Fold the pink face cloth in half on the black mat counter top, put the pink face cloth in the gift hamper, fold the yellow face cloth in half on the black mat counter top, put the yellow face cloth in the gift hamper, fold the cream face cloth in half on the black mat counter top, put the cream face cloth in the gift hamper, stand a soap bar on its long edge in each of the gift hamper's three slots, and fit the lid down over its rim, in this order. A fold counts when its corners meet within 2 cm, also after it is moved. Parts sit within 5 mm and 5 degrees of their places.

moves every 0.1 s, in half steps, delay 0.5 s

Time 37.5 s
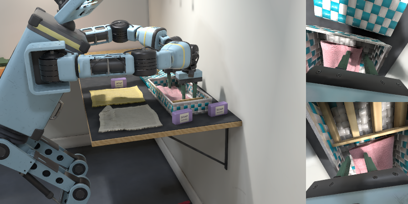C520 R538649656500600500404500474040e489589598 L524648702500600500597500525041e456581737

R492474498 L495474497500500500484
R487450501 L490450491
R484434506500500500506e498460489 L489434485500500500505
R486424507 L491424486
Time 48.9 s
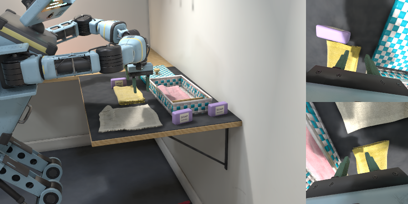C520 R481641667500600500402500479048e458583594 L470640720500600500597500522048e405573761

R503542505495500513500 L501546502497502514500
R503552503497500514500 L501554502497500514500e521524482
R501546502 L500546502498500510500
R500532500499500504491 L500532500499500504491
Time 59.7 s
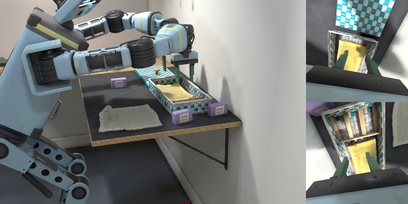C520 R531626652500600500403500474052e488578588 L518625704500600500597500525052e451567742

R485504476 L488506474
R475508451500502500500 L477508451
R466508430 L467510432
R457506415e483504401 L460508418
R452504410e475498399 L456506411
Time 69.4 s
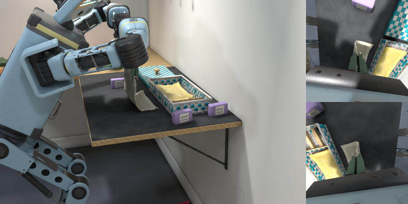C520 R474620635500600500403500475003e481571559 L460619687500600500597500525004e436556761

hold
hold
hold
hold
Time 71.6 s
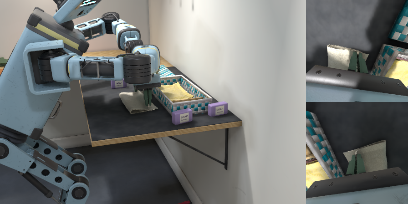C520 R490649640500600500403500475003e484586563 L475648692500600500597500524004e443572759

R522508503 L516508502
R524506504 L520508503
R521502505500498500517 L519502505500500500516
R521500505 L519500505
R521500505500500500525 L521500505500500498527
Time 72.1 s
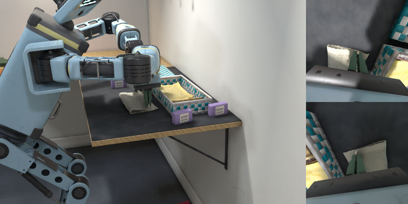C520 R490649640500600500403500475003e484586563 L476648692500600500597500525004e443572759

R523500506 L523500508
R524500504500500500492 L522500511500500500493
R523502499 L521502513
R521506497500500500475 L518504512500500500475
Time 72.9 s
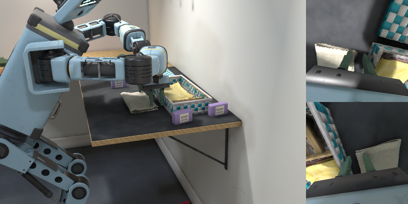C520 R501650642499600500403499475026e485588566 L485649695500600501597500525027e444574757

R484458500e499470498 L486458490
R473454502500500500535e499472498 L477454486500500500535
R473462502e499480498 L477462486
R479476501 L482476488
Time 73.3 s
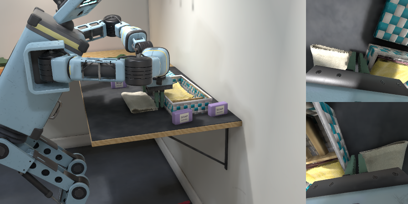C520 R502651641499600500403499475010e485588566 L486650696500600501597500525009e444575758

R490488500 L492490492
R496498499 L497498497
hold
L500500500
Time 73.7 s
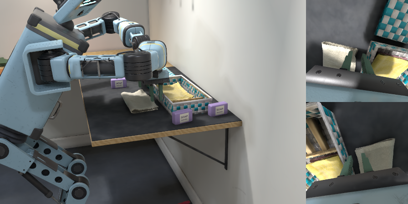C520 R498642642500600501403500475041e485583565 L482641694500600501597500525042e443570758

L499500498500500500490
L492504492
L485508486500500500473
L475516477
L471524474498500500484
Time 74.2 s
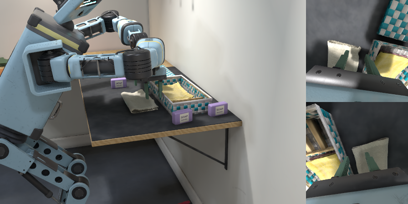C520 R496640642500600501403500475048e485582565 L481640693500600501597500525048e443569758

L484534488e505508495
L505540505e504516499
L518534519e501520506
L521524526
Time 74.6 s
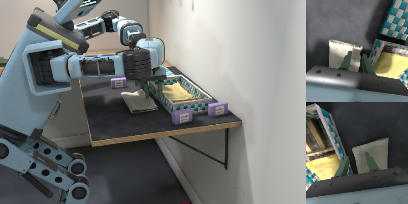C520 R496641642500600501403500475048e485582565 L478641690500600501597500525019e444570757

L518510521
L510502511500500500508
L505486503
L502468500500500500523
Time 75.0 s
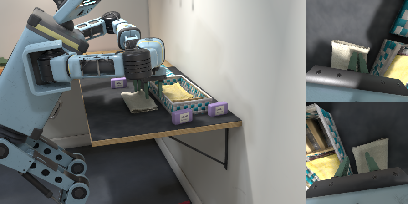C520 R496641642500600501403500475048e485583565 L477649689500600500597500525006e445573757

L502460500
L504462501502500500520
L506468501
L504476499
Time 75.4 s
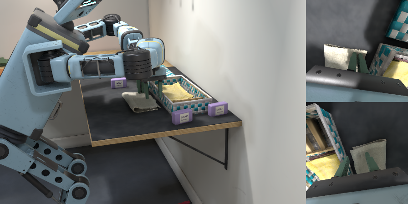C520 R496641642500600501403500475048e485583565 L479650692500600500597500525014e444574758

L502488499
hold
L500500500
hold
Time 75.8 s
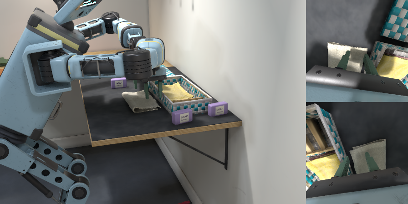C520 R496641642500600501403500475048e485583565 L480642693500600500597500525048e443570758

R498500501500500500494 L498500500500500500494
R487496501 L493496496
R473492502500500500479 L483492494500500500477
R455492499498502500500 L468494488
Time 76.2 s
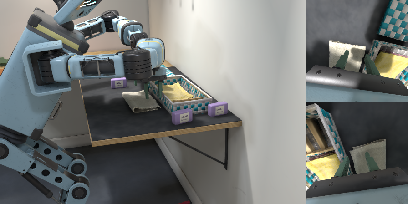C520 R496641642500600501403500475048e485583565 L481640693500600501597500525048e443569758

R444502501498502500481 L458504486498500500481e495492505
R453530499 L462530487e499504504
R468554496500500500497 L473554491e506520499
R485558494 L486558497
R496542499 L496542499
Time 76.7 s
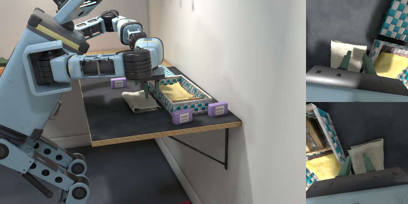C520 R492640642500600500403500475024e484582565 L478639692500600501597500525024e442568758

R496528499 L496526499
R497514497 L495514497
R491506494 L492508492500500500497
R486504488 L484504488
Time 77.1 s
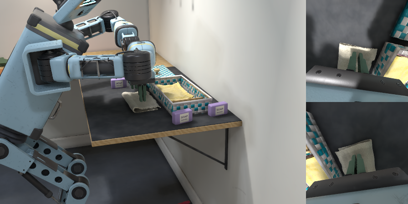C520 R483647641500600500403500476004e484586565 L471646689500600500597500525007e443571758

R485504486 L482504488500500500507
R487504487 L484504488
R490504491
L495504497500500502497
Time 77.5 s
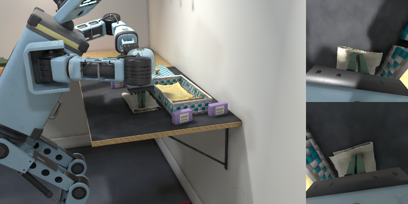C520 R483652641500600500403500476003e484588564 L470651689500600500597500525007e444573758

hold
L498504500500500500506
R499504498
hold
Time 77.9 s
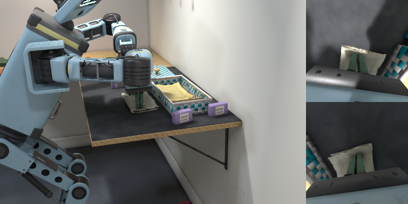C520 R480652639501600500403501476003e484588562 L467651687501600500597499525005e444573757

hold
R495502495 L495502497
R492498492500500502506 L491498494500500502505
R496482493 L495480495
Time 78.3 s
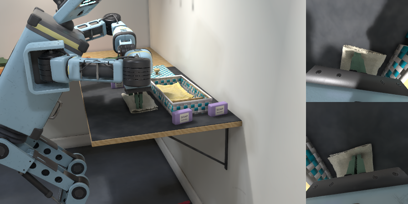C520 R480652639501600500403501476003e484588562 L467651686501600500597499526004e444573757

R507464498500500500517e499474498 L506464501500500500517
R529460507 L526460512
R552466513500500500517 L544466523500500500518
R562474515 L554474525
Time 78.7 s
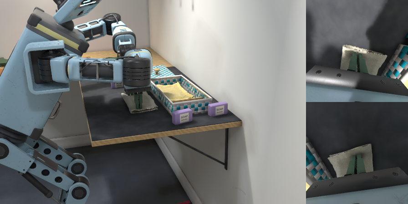C520 R479652638500600500403500476009e483588561 L466651686500600500597500526008e445573757

R560478515500500500506 L550480524500500502506e495490503
R543484510 L537486519
R526490504 L522490511
R512496503 L511494505
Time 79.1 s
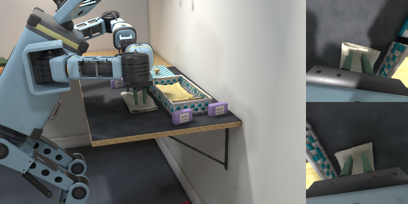C520 R485644639500600500403500476040e484584562 L471643688501600500597499526040e443570758

R504500501
hold
hold
hold
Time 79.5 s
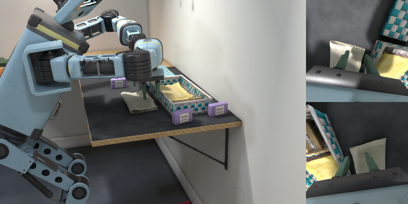C520 R495641641500600500403500476046e484583565 L480640692500600500597500526046e442569758

R500500500499500504500 L500510498499502504500
R502502499496498509496 L502522499498502508494
R505508497495498513500 L507538498497500514500
R505516495496500516500 L509546498496500516500
R503528497497500512500e501512502 L504538499497500512500
R500536498e501510504 L502524500
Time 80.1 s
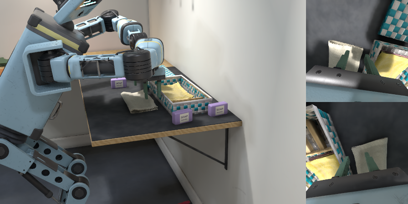C520 R495640641500600500403500476046e485583565 L480640692500600500597501525046e443569758

R498538500 L500518500
R500536500 L500516500
R502532500 L500514500
R500524500500500500491 L500510500500500500492
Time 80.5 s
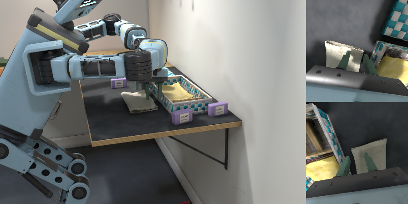C520 R496643641490599497404489475042e485585567 L481648692490599498596511525040e446576756

R496512499500500502500 L496508499500500502500
R492506498499500506483 L494506499499500506490
R492506498498500510500 L490508498498500510500
R492504498497500512490 L494508499497500512490
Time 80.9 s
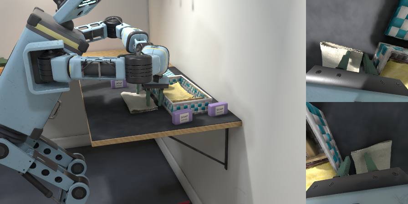C520 R496651641489599497404488475042e485588568 L482652692489599497596512525040e446577755

R488506497495500519500 L488506497495500519500
R491506496495500521493 L490508498493500521493
R489506495496500516493 L488508497497500514493
R488508497 L486512499
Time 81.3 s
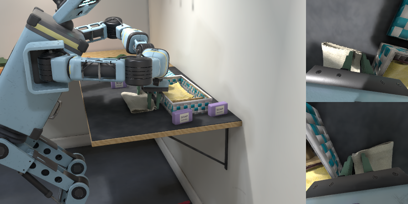C520 R494653640486599496404485475023e485590568 L480652691486599496596515524022e446578755

R488508497 L486512499
hold
L490512500499502504500
R493508496
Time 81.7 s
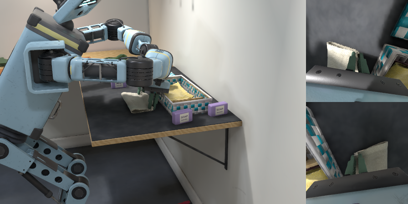C520 R493653640473596493407472476008e486591570 L479652691474596493593527524008e447581754

hold
R493506496 L488510499501500502500
R489498495499500498500 L486502497502500499500
R487486495500500490500 L483490496502500492500
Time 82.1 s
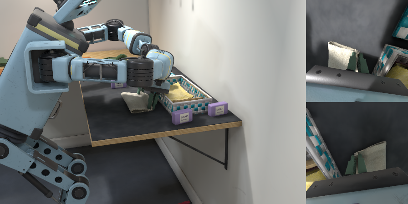C520 R492653640473596493407472476008e486591570 L479652691474596493593527524008e447581754

R483466494505500481500e494470474 L478470497504500483500
R479446495507500473500e492456467 L478450497509500473500e481444518
R477430494507500471500 L477430494509500471500e476430513
R477420492508500475500 L477420494508500475500
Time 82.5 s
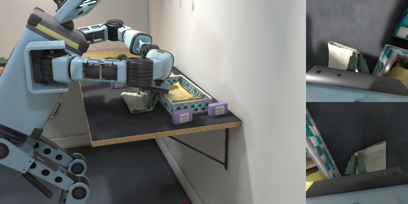C520 R492653640473596493407472476008e486591569 L478651691474596493593527524008e447580755

R479416493504500483500 L479416495504500483490
R481414495502500490500 L481412493502500490500
R483412496 L481412495
R481414495e489448502 L481412495
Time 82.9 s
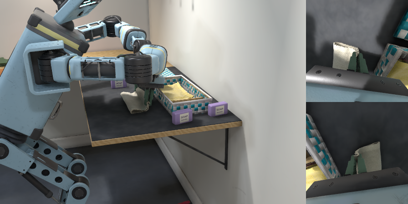C520 R488644639489599496404488475007e484583563 L474643690489599497596511525006e443569758

R483418496 L481418493
R484428496 L485426494e481458495
R488448497 L490448498
R492468498 L494468499
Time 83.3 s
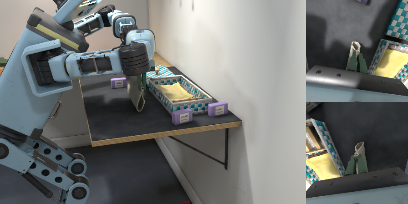C520 R483625637500600500403500475007e482574560 L469625689500600500597500525005e438559759

R498486500 L496486499
hold
hold
R500500500 L502500500
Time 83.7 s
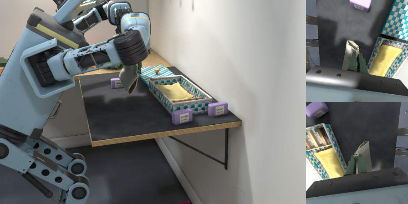C520 R480608637500600500403500475007e480565560 L465607688500600500597500525005e434550758

hold
hold
hold
hold
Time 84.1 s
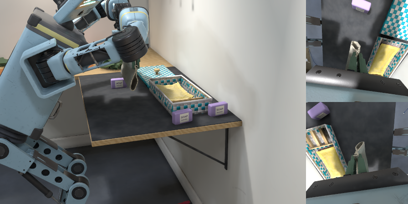C520 R479605636500600500403500475007e479564560 L465605687500600500597500525005e434550758

L500500500500502498500
hold
hold
hold
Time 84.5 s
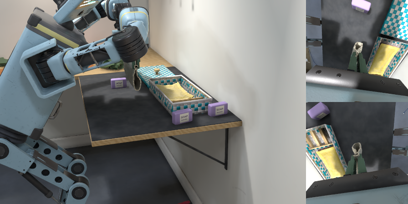C520 R479605636500600500403500475007e479564560 L465605688500600500597500525005e434550758

hold
hold
hold
hold
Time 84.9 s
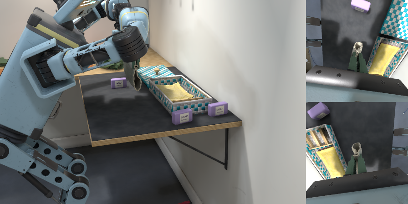C520 R479605636500600500403500475007e479564560 L465605687500600500597500524005e434550758

hold
hold
hold
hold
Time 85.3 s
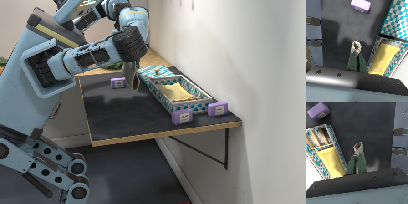C520 R479605636500600500403500475007e479564560 L465605687500600500597500524005e434550758

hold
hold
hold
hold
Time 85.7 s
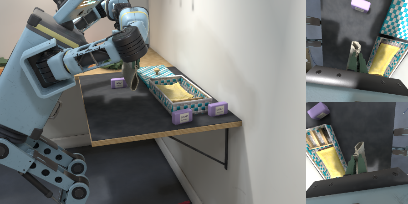C520 R479605636500600500403500475007e479564560 L465605687500600500597500524005e434550758

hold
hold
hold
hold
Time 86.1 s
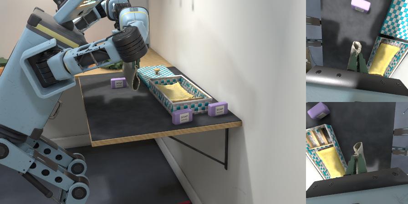C520 R479605636500600500403500475007e479564560 L465605687500600500597500524005e434550758

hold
R502500500 L502500500
R514500503 L513500505
R527500509 L528502511
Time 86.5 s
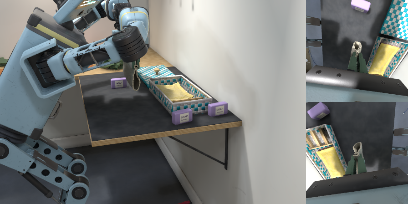C520 R479605636500600500403500475007e479564560 L465605687500600500597500524005e434550758

R549502518 L551502519
R574502526 L574502526
R589502532e513502540 L591502532e518514486
R595502533e513500548 L599502534e521514480
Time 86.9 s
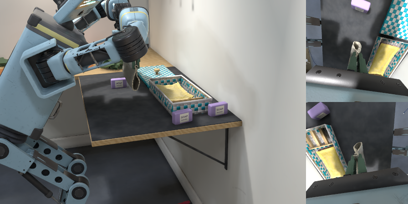C520 R480605637500600500403500475007e480564561 L465605688500600500597499524005e434550758

R597502534e513502555 L599502534e527516476
R593508533e513506555 L595510533e527520474
R566538524 L566536524e522528485
R534566512 L536566513e515532497
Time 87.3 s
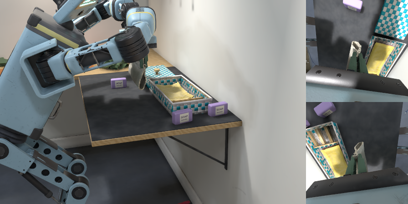C520 R492605641499600500403499475007e482565567 L478605692500600500597500524005e437553757

R516578504 L515580506
R512578503 L512578503
R527568507 L527568507
R546554513 L547554511
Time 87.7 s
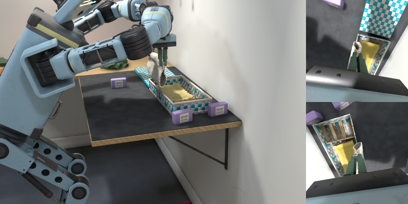C520 R512607648499600500403499475007e485568578 L499607699500600500597500524005e443558752

R552548515 L552548515
R546546513 L548546514
R541546510e505518532 L541546510
R537544509 L535544510
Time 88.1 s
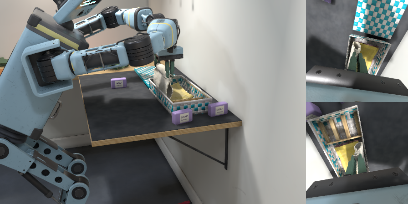C520 R516624649500600500403500475007e487576579 L503624700500600500597500524005e446566752

R531542508 L531542509
R525536506 L525536506
R519520505 L519520505
R514506503500500500504 L513506505500498500510
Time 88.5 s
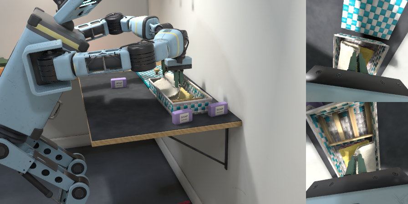C520 R527635652499600500403499475007e488582586 L514634703500600500597500524005e450574746

R513496505 L514496503500498500507
R516490504500500498520 L516490504500500500521
R510468502 L510470502
R498448500500500500511 L499448498500500498522
